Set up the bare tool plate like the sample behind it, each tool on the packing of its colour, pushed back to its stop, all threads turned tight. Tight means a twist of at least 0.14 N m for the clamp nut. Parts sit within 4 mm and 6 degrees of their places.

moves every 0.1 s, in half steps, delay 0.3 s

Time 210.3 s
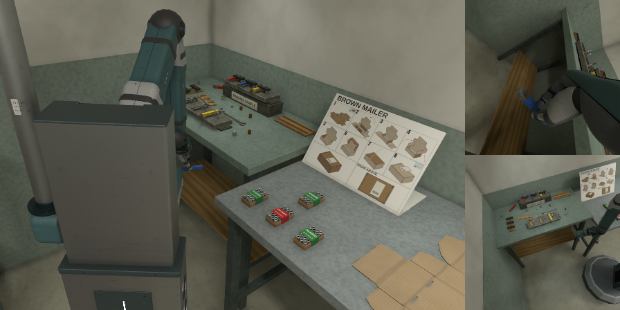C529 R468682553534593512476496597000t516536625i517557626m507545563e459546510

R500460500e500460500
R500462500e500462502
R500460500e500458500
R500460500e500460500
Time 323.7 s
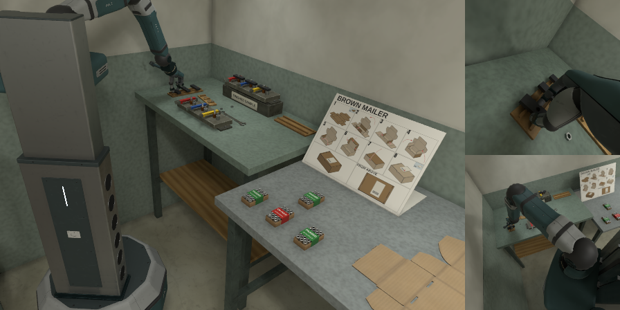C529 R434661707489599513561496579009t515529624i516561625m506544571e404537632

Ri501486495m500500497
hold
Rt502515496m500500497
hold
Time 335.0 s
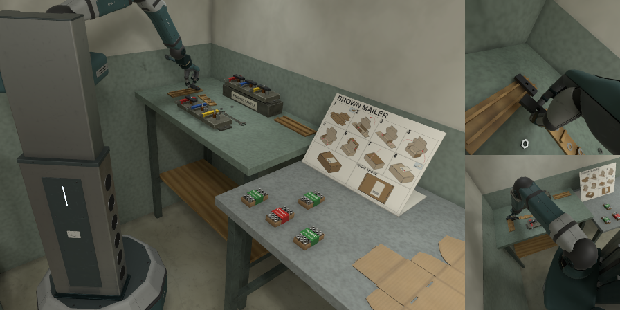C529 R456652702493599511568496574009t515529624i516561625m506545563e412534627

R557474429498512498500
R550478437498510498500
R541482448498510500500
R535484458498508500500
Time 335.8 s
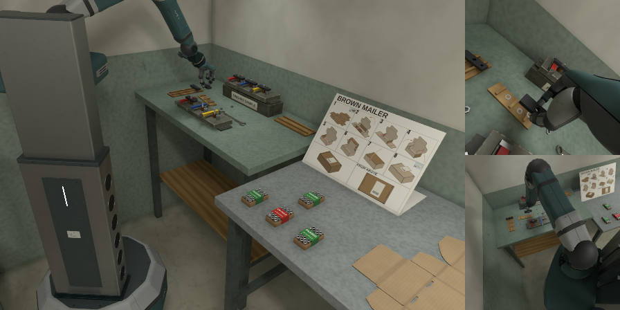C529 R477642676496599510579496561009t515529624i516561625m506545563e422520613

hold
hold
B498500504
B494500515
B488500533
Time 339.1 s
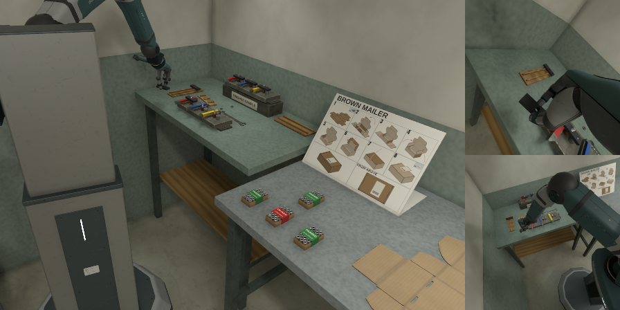C529 R426641664493599507546497589009t516529624i516561625m506545563e401519584

R583508459498514498500
R589516455498514498500
R591518454498516498500
R591518454498516498500
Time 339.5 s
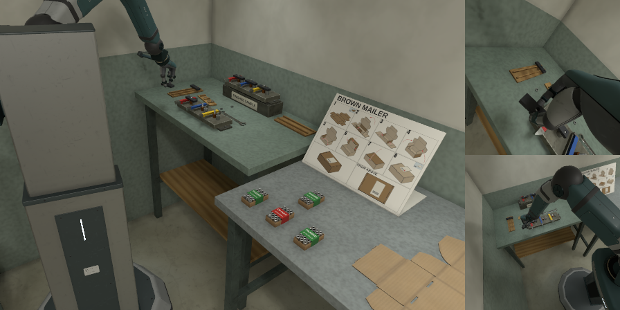C529 R434637660493600507551497586009t516529624i516561625m506545563e405516580

R589516453498514498500
R583516457498514498500
R572514462500512498500
R560510470500510498500
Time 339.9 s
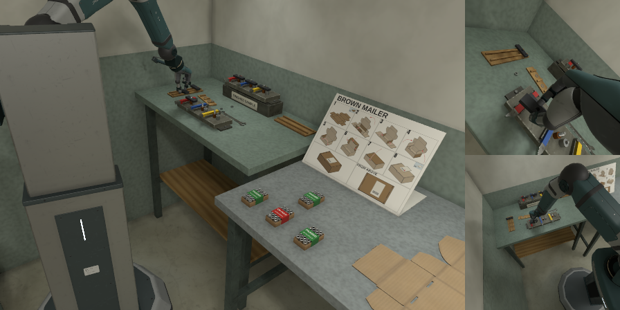C529 R453641650495600507560497580009t516529624i516561625m506545563e414518577

R548508475500508498500
R535506480
R523504487498502500500
R512500493500502500500
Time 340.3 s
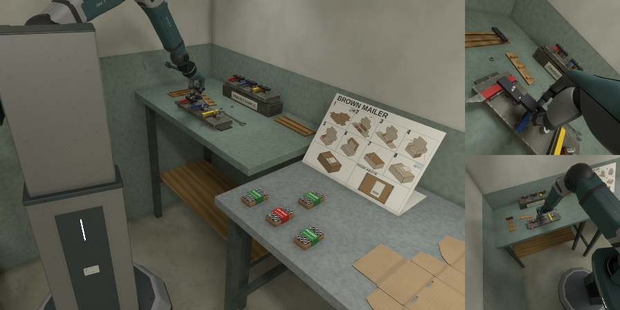C529 R468644643497600507567497574009t516529624i516561625m506545563e422522574

hold
R500498500
hold
R500500500498498500500
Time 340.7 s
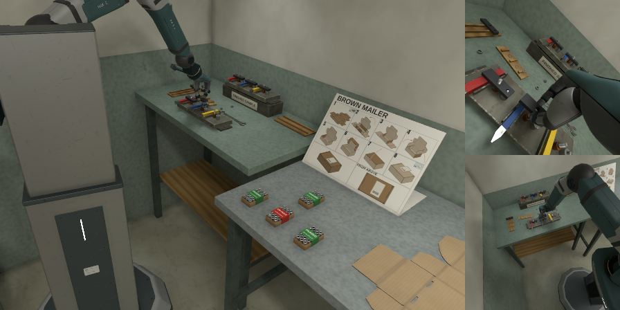C529 R474645640497600506569497572009t516529624i516561625m506545563e424523572

R502502500496496500500
R502506500494494498500
R502510500494494498500
R500514500496496500500
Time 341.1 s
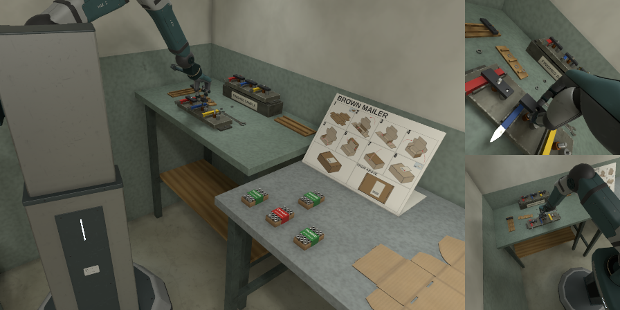C529 R474645640498600506569497573009t516529624i516561625m506545563e424523572

R500512498498498500500
R500508500
hold
R500500500
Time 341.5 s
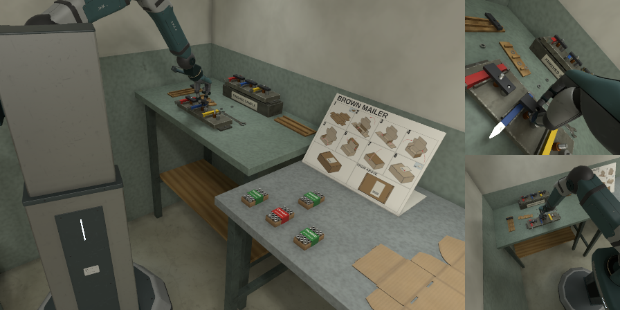C529 R474648640498600502566500575009t516529624i516561625m506545563e425525573

hold
hold
R500508500502502500500t501516495
R500516500
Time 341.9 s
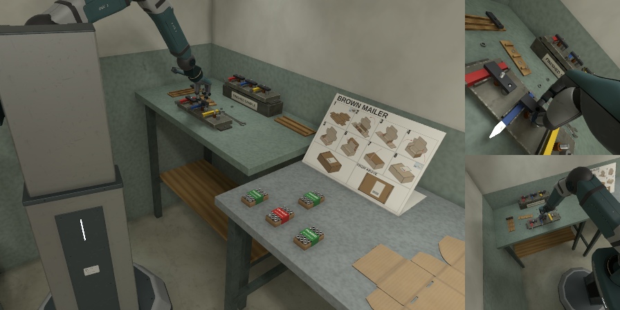C529 R474649640499600502566499575009t516529624i516561625m506545563e425526573

R500518500502502500500
R498514500
R498508500
hold
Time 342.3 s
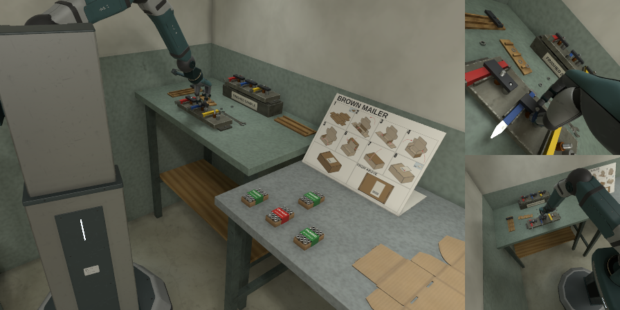C529 R474651640499600503566499575009t516529624i516561625m506545563e425527574

hold
hold
Rt501508498i501492498
Rt501500500i500499500
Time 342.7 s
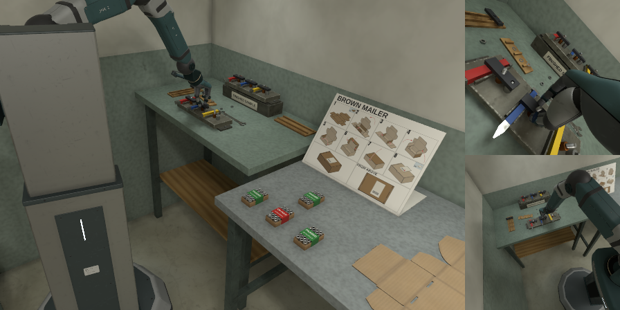C529 R474653640499600503567498574009t515529624i516561625m506545563e426529574

Rt500498500i500502500
Rt500496500i500504500
Rt500491500i500512500m500500502
Rt500482499i500520499m500500504
Rt500487500i500516500m500500506
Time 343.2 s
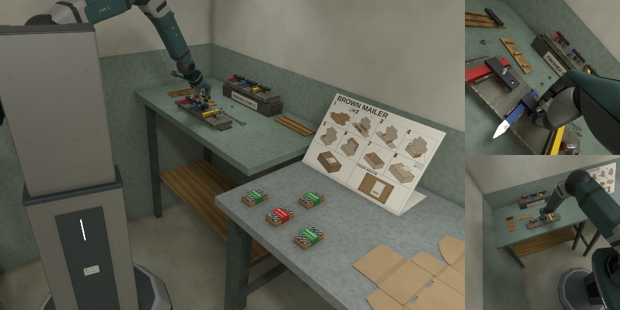C529 R474653640499600504567498574011t515527625i515562626m506545563e426529574

Rt500493500i500509500m500500506
Ri500502500m500500506
Rm500499505
hold
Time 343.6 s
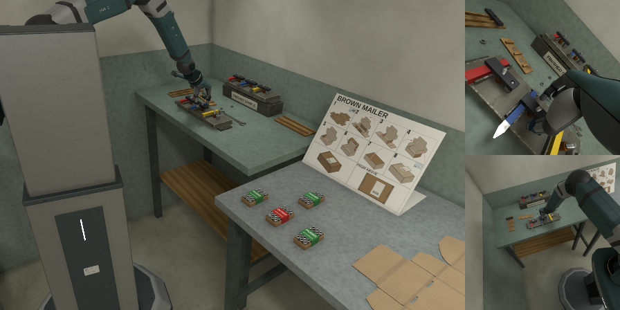C529 R474653640499600503567498574034t515513624i515580625m506545567e426529574

Rm500499502
R500494500
R500484500
R506474498
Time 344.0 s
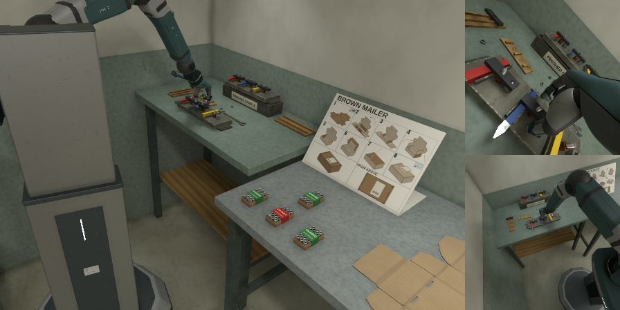C529 R474653640499600503567498574036t515512625i515582625m506544573e426529574

R516462499
R526462500498500498500
R534468500
R532480498498502498500
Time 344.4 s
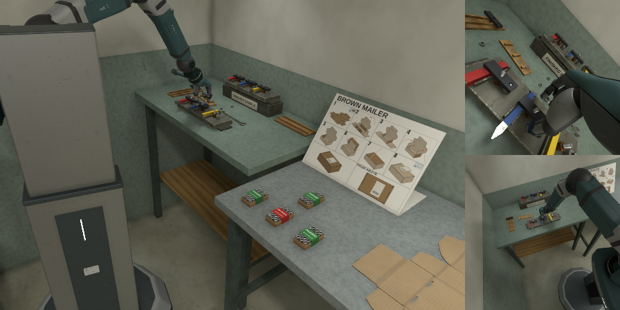C529 R475650640499600503567498574036t515512625i515582625m506543574e425527573

R526488498
R514494499500500498500
hold
R502498500
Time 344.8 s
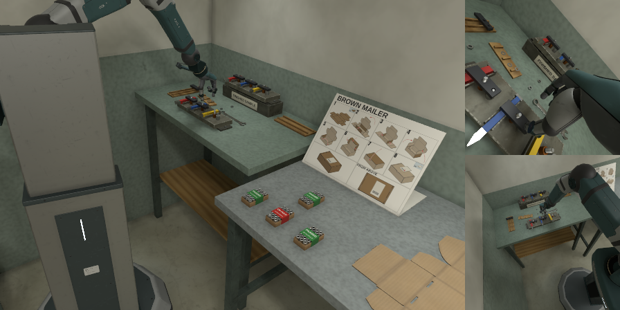C529 R481643640500600502567498574036t515512625i515582625m506543574e426524571

hold
hold
B500500497
B500500490
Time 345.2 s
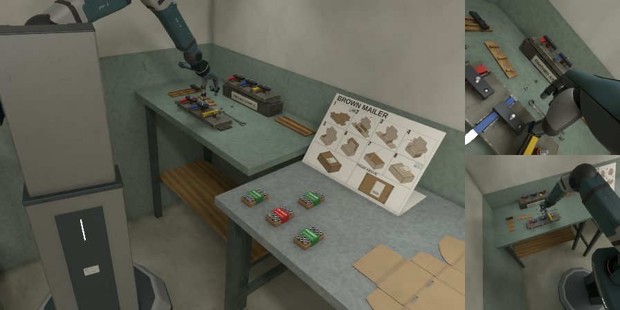C529 R483642640501600502567498574036t515512625i515582625m506543574e427524571

B500500486
B500500489
B504500496
R498500500 B512500500
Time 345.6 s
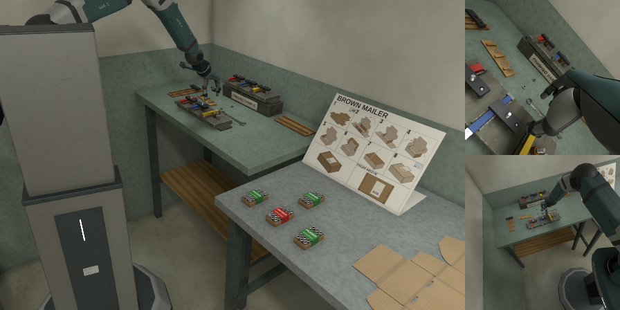C529 R485642638501600502569498573036t515512625i515582625m506543574e428524570

B523500501
B534500501
B543500501
B551500501
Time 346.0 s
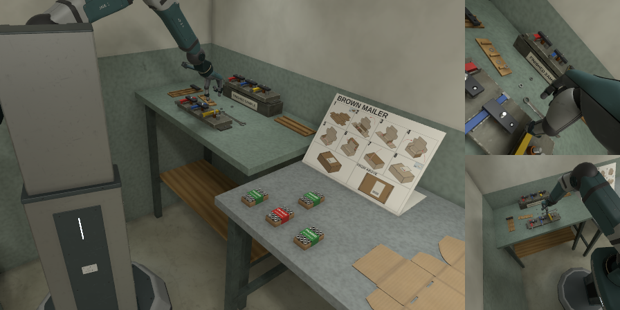C529 R486642639501600503570497572036t515512625i515582625m506543574e428524571

B557500501
B562500501
B566500501
B569500501
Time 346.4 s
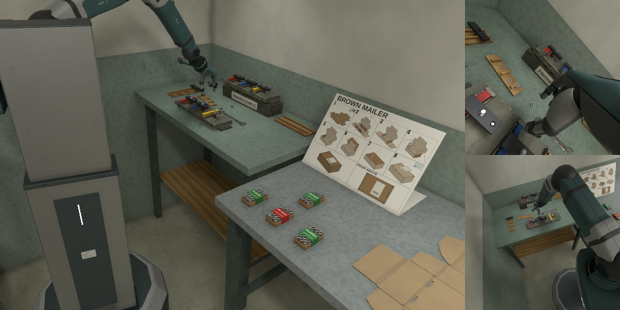C529 R479642657501600503570498572036t515512625i515582625m506543574e422524587

B569500501
B568500500
B565500500
B560500500
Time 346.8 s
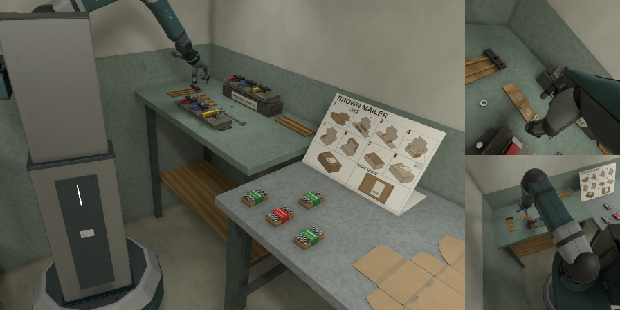C529 R468642684501600502569498572036t515512625i515582625m506543574e411524613

B553500500
B546500500
B537500500
B527500500
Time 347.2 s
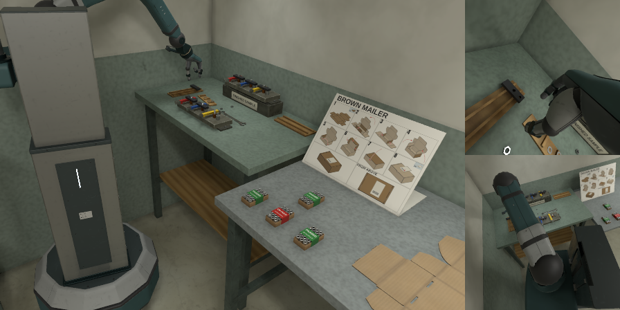C529 R457642709501600502569498572036t515512625i515582625m506543574e401524639

B517500500
B508500500
hold
hold
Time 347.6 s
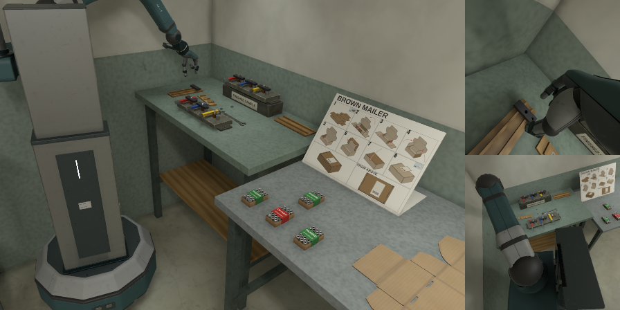C529 R452642723501600502569498572036t515512625i515582625m506543574e395524654

R502490500
R504486502
R514512505500500498500
R522542505
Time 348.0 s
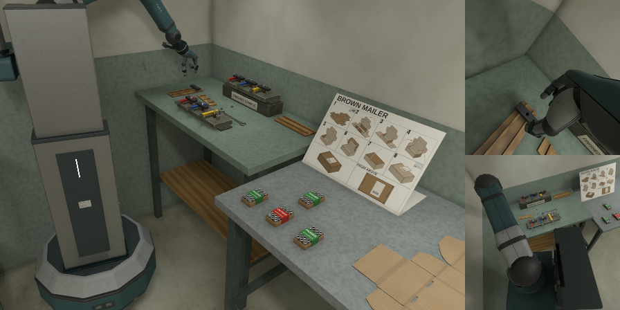C529 R452642723501600502569498572036t515512625i515582625m506543574e394524656

R524556505498498498500
R522550505
R514536503500500498500
R508524501
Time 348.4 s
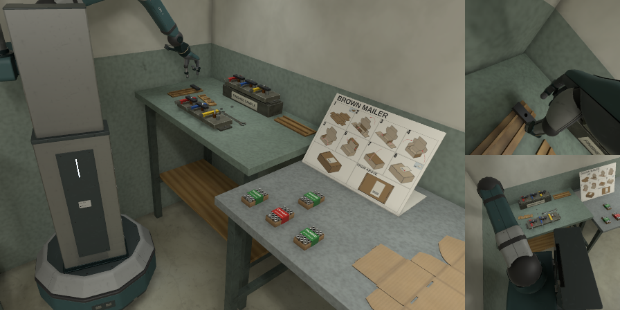C529 R455646724502600502569497572036t515512625i515582625m506543574e395528657

R504512500
R502504502
hold
R498500500
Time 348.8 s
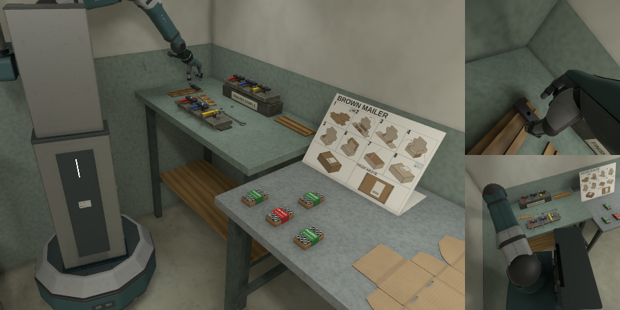C529 R458653725503600502569497572036t515512625i515582625m506543574e398536658

hold
hold
R498510500500498498500t500512500i500488500
R498520500
R498528500t500511500i500488500
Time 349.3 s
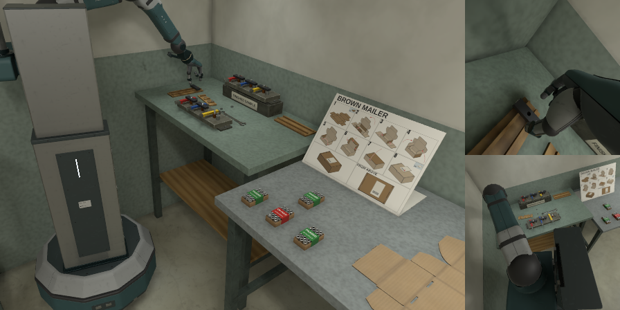C529 R458654725503600502569497572036t515512625i515582625m506543574e398537658

R498530500t500511500i500488500
R498528498t500510500i500488500
R500518500t500511500i500494500
R500510500t500500499i500498499
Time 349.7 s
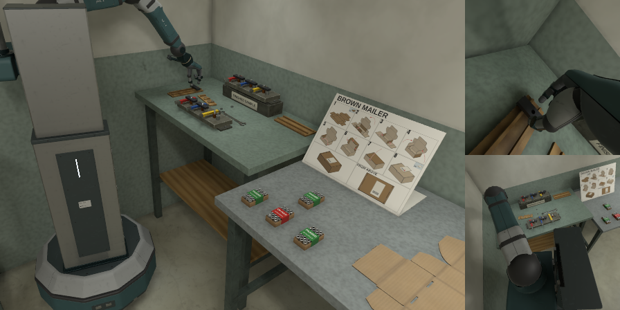C529 R457658725504600502568496573018t515523625i515569626m506543574e398540659

R500504500t500505498i501492498m500500499
Rt500511496i502486495m500500497
Rt501516495i503483494
Rm500500497
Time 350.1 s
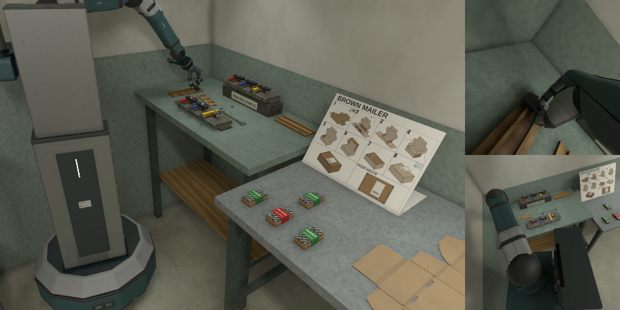C529 R457661725504600502568496573009t515529625i515563626m506543574e398543659

Rt502517495m500500497
Rm500500497
Rm500500497
hold
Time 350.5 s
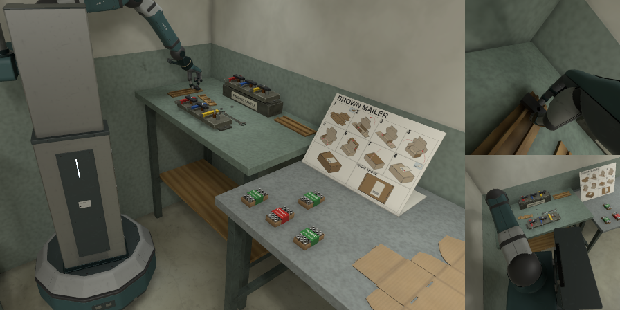C529 R457662725504600502568496573008t515529624i516561625m507544571e398543659

Ri502485495m500500497
hold
hold
R500490500t502516495m500500497
R500478496
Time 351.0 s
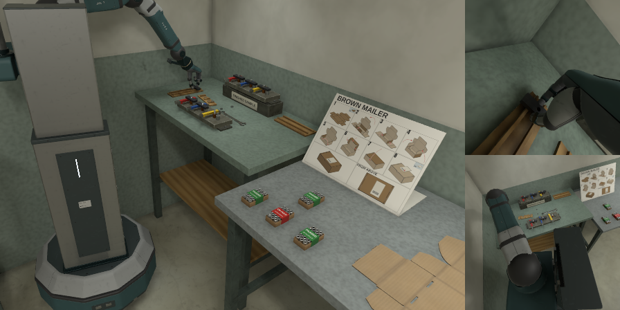C529 R457662725504600502568496573008t515529624i515561625m507544567e398543659

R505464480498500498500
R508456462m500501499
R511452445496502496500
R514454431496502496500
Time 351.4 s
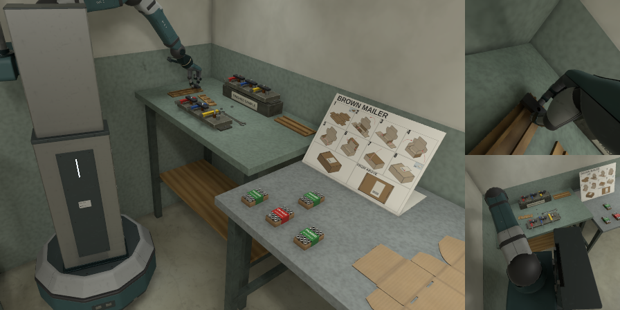C529 R457659724504600502568496573008t515530624i515561625m507544564e398541659

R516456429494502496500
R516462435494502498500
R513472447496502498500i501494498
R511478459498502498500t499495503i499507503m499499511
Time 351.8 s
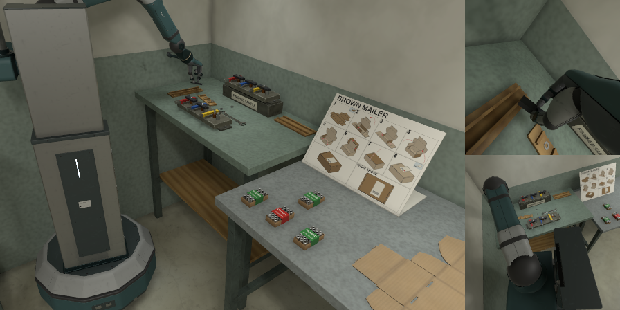C529 R460649712507600499569495572000t516538622i517552623m507545563e399529653

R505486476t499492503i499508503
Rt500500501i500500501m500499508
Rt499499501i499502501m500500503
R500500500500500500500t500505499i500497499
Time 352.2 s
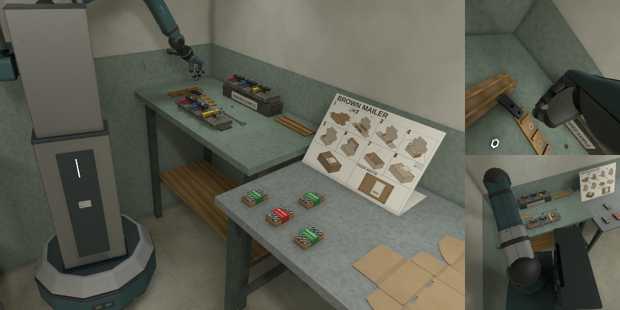C529 R463643702509600497570496571000t516538623i517553624m506543568e400521648

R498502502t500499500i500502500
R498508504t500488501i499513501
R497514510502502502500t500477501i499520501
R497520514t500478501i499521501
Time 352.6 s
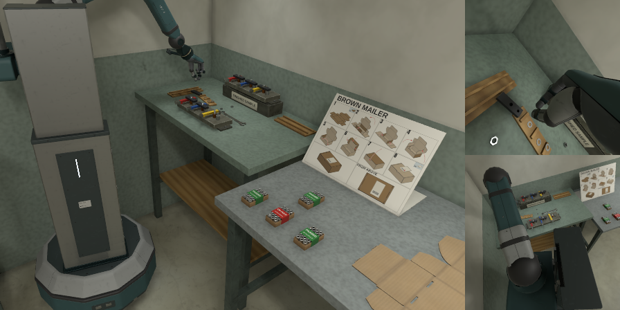C529 R463643701509600497570496571000t515537624i516555625m506543574e400520647

R497528516502502502500i500516500
R495532520502502502500i500509500
R495532520502502504500
R495528518
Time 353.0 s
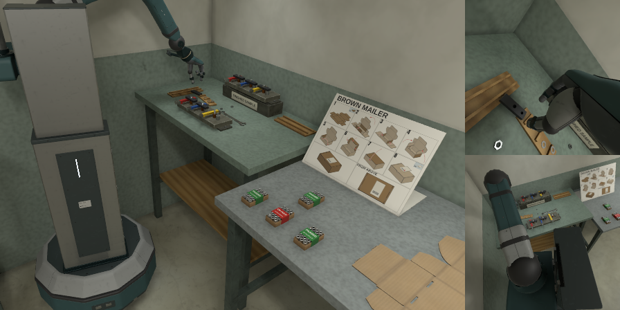C529 R462646704508600498571496571028t515517625i515575626m506543574e400522648

R495524516502502502500
R497520512
R497516510
R498510506502500500500
